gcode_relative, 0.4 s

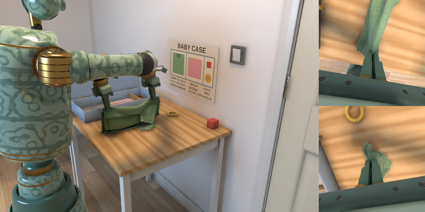R 592 1 148, 17 0 -98, -1 -100 0, 4. L 336 7 148, 18 0 -98, -2 -100 -1, 4. Base. Camera -121 -1056 592, 54 76 -36, 81 -58 0

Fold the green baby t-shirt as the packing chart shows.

T1 G91 G1 X-0.4 Y2.6 Z0.4 A2.1 B-0.4 C0.5 S3.5
T2 G91 G1 X0.4 Y2.2 Z0.6 A0.4 B0.3 C0.0 S2.8
